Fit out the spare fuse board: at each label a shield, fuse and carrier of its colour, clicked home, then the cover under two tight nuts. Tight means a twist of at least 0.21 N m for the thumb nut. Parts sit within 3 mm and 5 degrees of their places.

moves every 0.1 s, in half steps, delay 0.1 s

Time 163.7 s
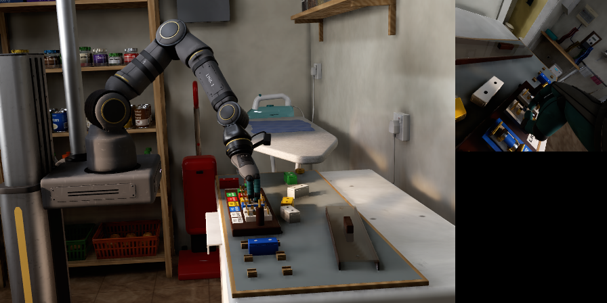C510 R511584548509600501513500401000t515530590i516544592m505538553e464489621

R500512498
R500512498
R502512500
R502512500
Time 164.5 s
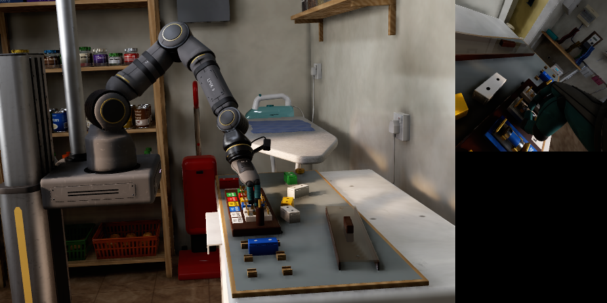C510 R511588548509600501513500401000t515530590i516544591m505538553e465491621

hold
R500510498
hold
hold
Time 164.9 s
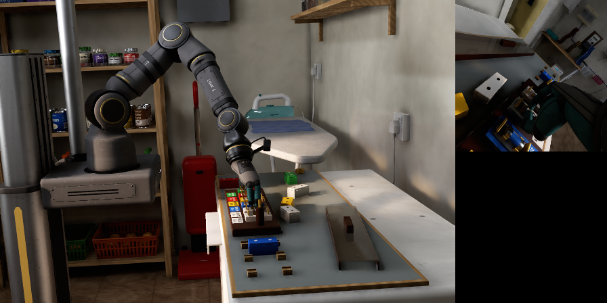C510 R511588548509600501513500401000t516530589i516544591m505538553e465491621

R500502500t500505498i500495497
R500498500t500500499i500499500
Rt500499500i500501500
R500494500t500498500i500502500
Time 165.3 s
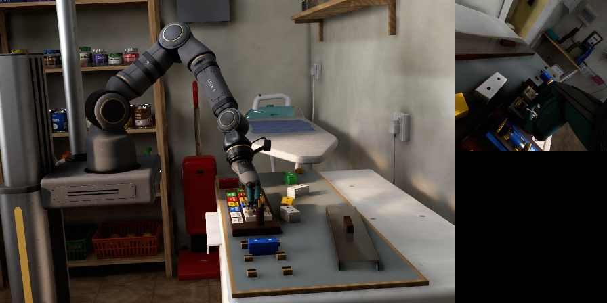C510 R511588548509600501513500401000t515529589i516544591m505538553e465491621

R500484500500500502500t500498500i500502500
R506472499500498502500t500497501i500503500
R532464503499492504500t499495501i499508500m500499504
R560462505499486508500t499497501m500500505
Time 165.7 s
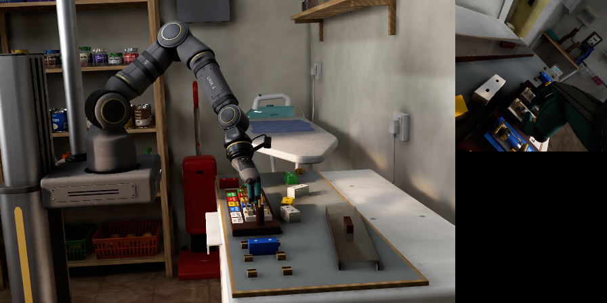C510 R511585548508600501514500401003t515527590i516547591m505538553e464490621

R588470509498484510500t499499500m500500505
R597480511498482512500m500500505
R590490510498484510500m500500505
R570496507499486506500m500499504
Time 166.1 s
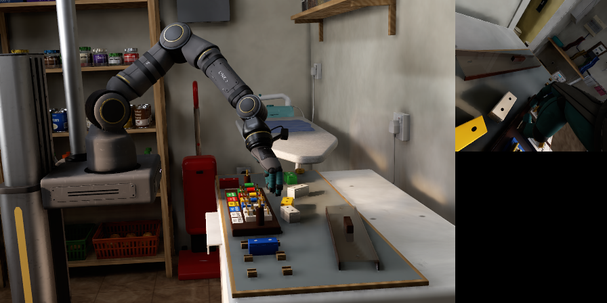C510 R524581549502600501522500402008t514525590i515554591m505537559e466491620

R542498504
hold
hold
hold
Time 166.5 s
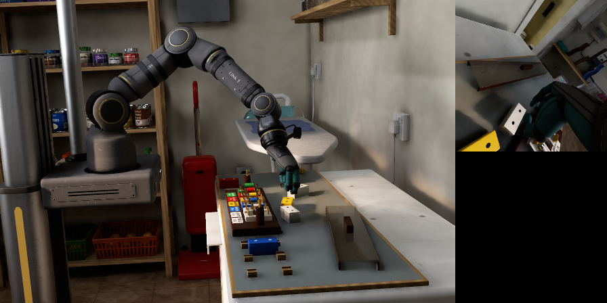C510 R531580550500600500527500404008t514525590i515554591m506536562e469494618

R502500498
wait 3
Rt500499501i500501502m500500501
Rt501494507i499508509m499501510
Rt500483514i500521514m498512530
Rt500472513i504530511m499531540
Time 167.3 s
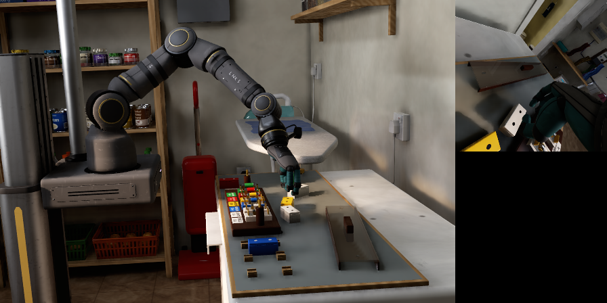C510 R531580550501600500527500404013t515522594i514559597m505536567e469495618

Rt500471507i504524505m500549533
Rt498479501i505512500m501540516
Ri503506498m502525502
Ri502503499m501512499
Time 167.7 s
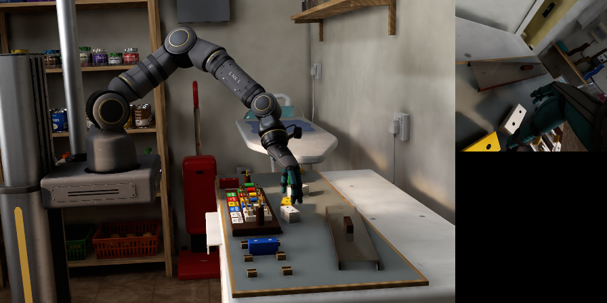C510 R531580550501600500527500404079t514492604i518586605m505581606e469495618

hold
hold
R500518500500500502500t500504501i500499500m500498500
R500536498500498502500t500509501i500493500m500492500
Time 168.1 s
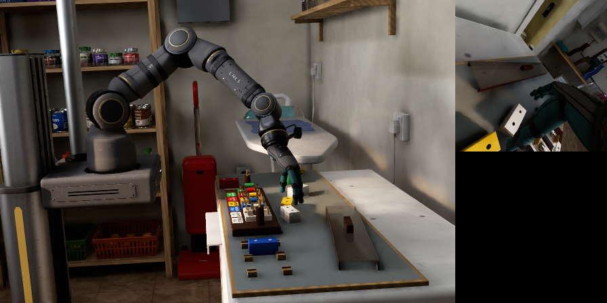C510 R531580550501600500527500404081t513490603i520588605m505589605e469495618

R500552498i500490500m500489500
R500554498t500507500m500495500
R498540500t499504500m500495500
R498522500t500506500i500499500m500497500
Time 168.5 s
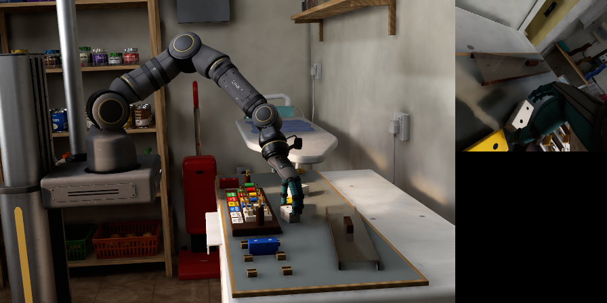C510 R531588550500600500528500404067t513499604i520577605m505580605e472498618

R500508500t500501500i501500500m500498500
hold
hold
hold
Rt500506500i500494500m500494500
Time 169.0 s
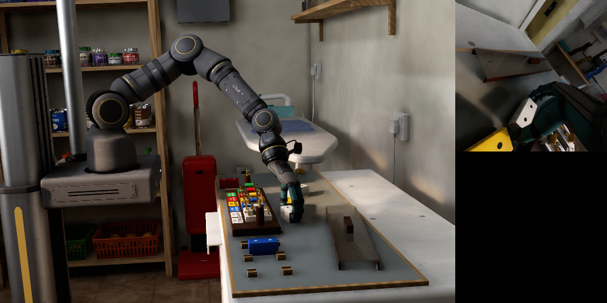C510 R531590550500600500528500404064t513501604i520577605m505578605e473500618

Rm500489500
Ri499494500
Rt500505500i500494500m500495500
Rt500507500i499497500m500499499
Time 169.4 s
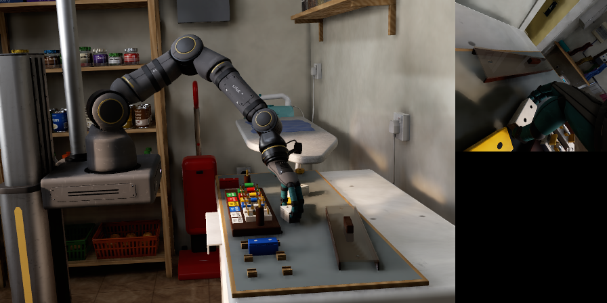C510 R531590550500600500528500404054t513505604i520571605m505570605e473500618

Rt500519499i499492500m500494499
Rt501530495i499488499m500488497
Rt502532494i499485498m500485497
R500498500i499483498m500484497
R500496500m499483497
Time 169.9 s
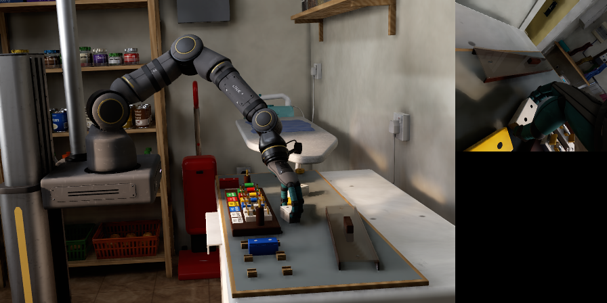C510 R531590550500600500528500404050t513508604i520570605m506571605e473500618

R500488500500496500500t503531493
R500476498500492500500m499484496
R498462498500476500500
R495450495500456500500
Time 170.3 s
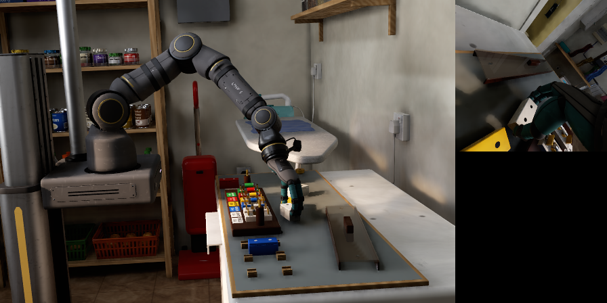C510 R531588550500600500530500405050t513508605i520570605m505570605e472498618

R487444490500436500500
R476442484500422500500t502530494i499485498m500485497
R469448479500418500500t502529495m500486497
R465460476500424500500t501528495i499486498
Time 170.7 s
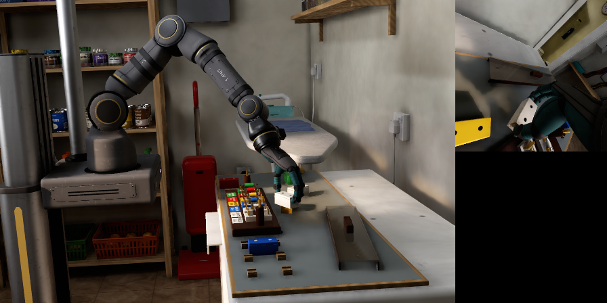C510 R529580548499600500560501420050t513507605i520570605m505570605e465487609

R464470474500432498500t501527495m500487497
R464478474500438498500t501526496i499487499
R464484474500440498500t501525496e409490383
R462490472500440500500e413504392
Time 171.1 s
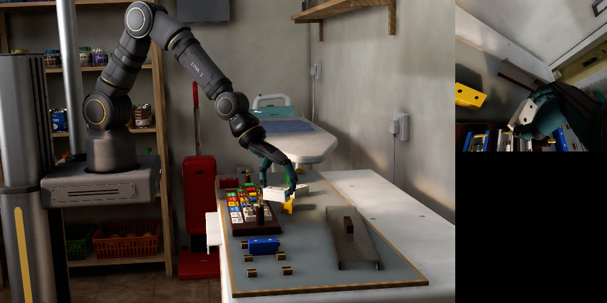C510 R523576545499600500586501448050t513507605i520570605m506570605e450478588

R462496472502438500500t502526495m499487497e415516394
R456502469502432498500t502530494i498485498m499486497e412530389
R458504469502432498500t502531494i498484498m499485497e417540396
R465508474503440496500t502532493m499484496e432542415
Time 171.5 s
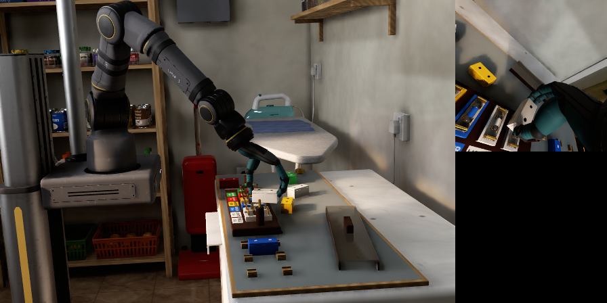C510 R516576540498600499598502481050t513507605i520570605m505570605e437479572

R476508482503456496500e455538440
R487508490502474498500e475524466
hold
hold
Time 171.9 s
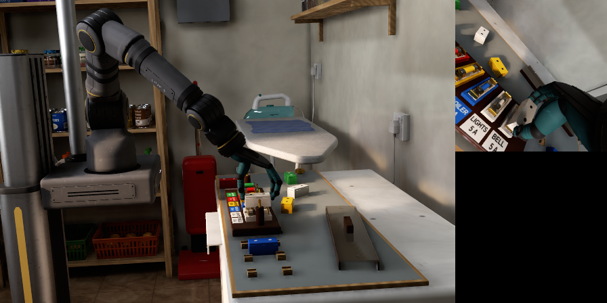C510 R512577537500600499600500505050t513507605i519570605m505570605e428485560

Rt502530494m500485497
hold
Rt502529494i500485498m500486497
hold
R502500502t501528495i499486498
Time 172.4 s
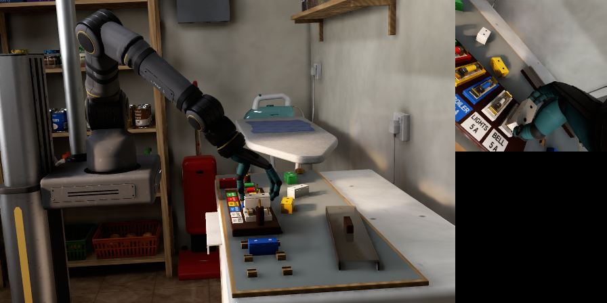C510 R512577537500600500600500506050t513507605i520570605m505570605e428485560

hold
Rt501527495m500487497
R502500500
R502500500
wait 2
R502500500
R504502501500498500500
R504504501
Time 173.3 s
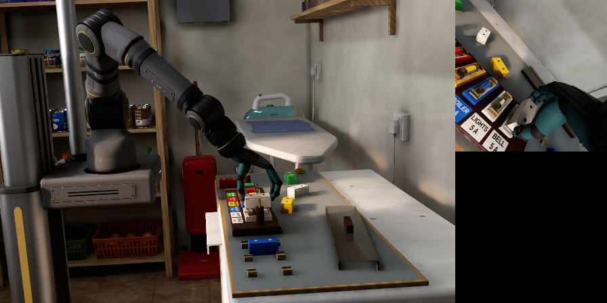C510 R512577537500600500600500506050t513507605i519570605m505570605e428485560

R504508501
R502510500
R500512500
R500512500
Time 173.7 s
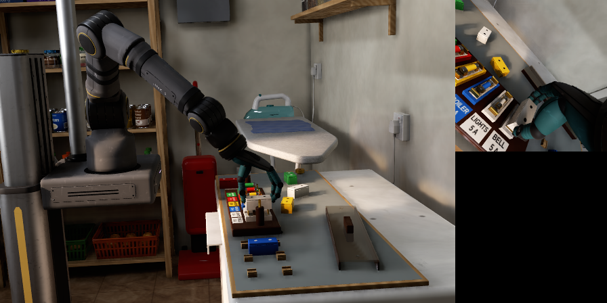C510 R513578537500600500600500507050t513507605i519570605m505570605e428486559

R500512500
R502512500
R502512500
R502512500
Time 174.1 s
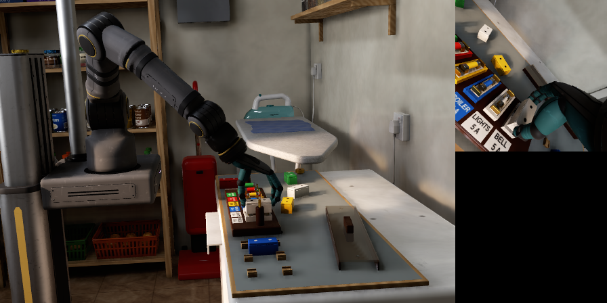C510 R512580537500600500600500507050t513507605i519570605m505570605e429487558

R500512500
R500510500
R500508500
hold
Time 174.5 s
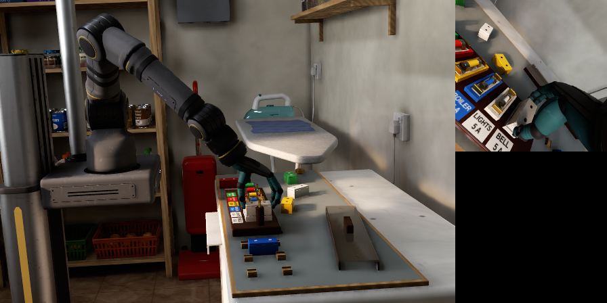C510 R512582537500600500600500507050t513507604i519570605m505570605e429488557

hold
R502502500t501523497i500489499m500490498
R502500500t500510500i500496500m500496500
Rt500499500i500501500m500501500
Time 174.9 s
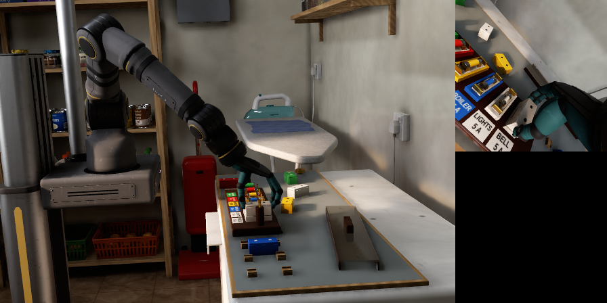C510 R512582537500600500600500507050t513507604i520570605m505570605e429488557

R502496500t500499500
R500482498t500499500i500502500m500502500
R501466492t500499500i500502500m500502500
R500460460t500496500i500505500m500505500
R500466419t500492500i500509500m500509500
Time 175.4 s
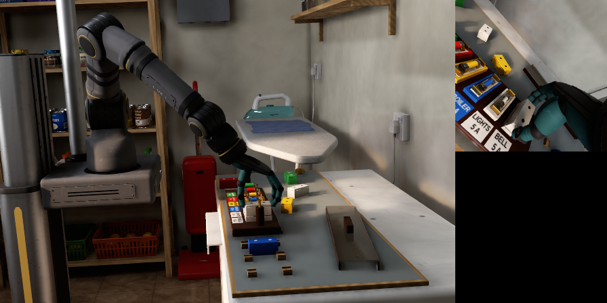C510 R512580537500600500600500507055t513504604i520572605m505572605e429487558

R500478379t500494500i500507500m500507500
R500490356t500498500
R499504350500502500500
R497516360
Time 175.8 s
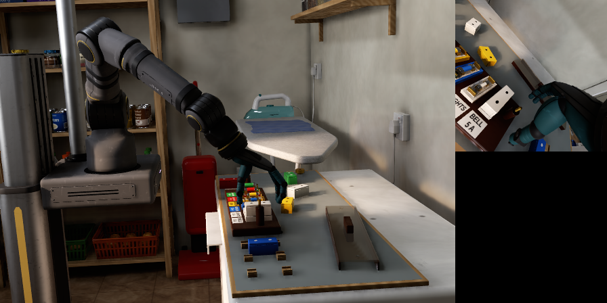C510 R513575521500600500600500507070t513497605i520580605m505580605e429491554

R499528391
R499534425
R500526460
R501516482
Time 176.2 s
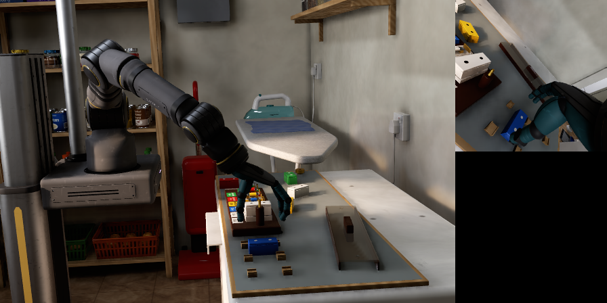C510 R512578503500600500600500506069t513499605i520580605m505580605e433504547

hold
hold
hold
R502516500500502500500
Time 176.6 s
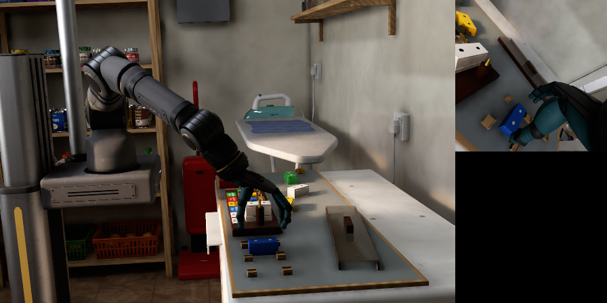C510 R512581500500600500600500506069t513499605i520580605m505580605e434506546

R502534500
R502552500
R502554502
R502540502
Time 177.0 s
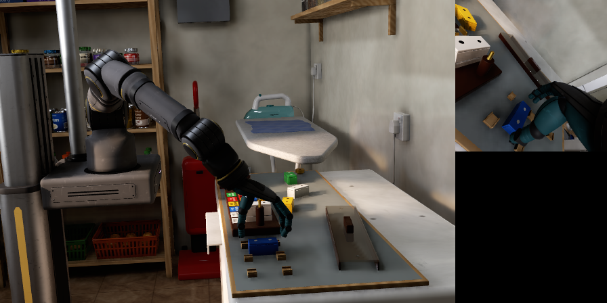C510 R512586500500600500600500505069t513499605i520580605m505580605e434508545

hold
hold
R500502500
hold
